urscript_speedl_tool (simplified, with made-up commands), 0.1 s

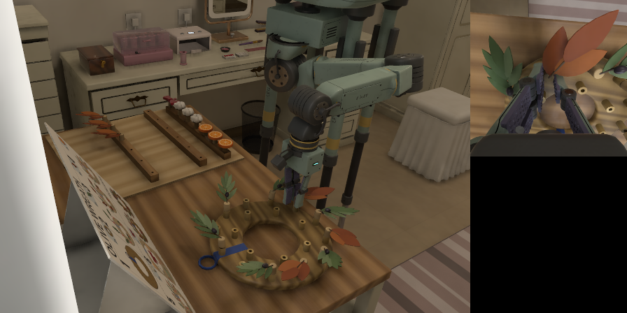R 177 615 821, 0 100 0, 60 0 -80, 14. Base. Camera 672, 3 52 85, 100 -5 0

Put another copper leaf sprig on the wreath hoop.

speedl(in_tool([0.000, 0.000, -0.025, 0.00, 0.00, 0.00]), a=5)
rq_move(194)
set_base([0.000, 0.000, 0.00])
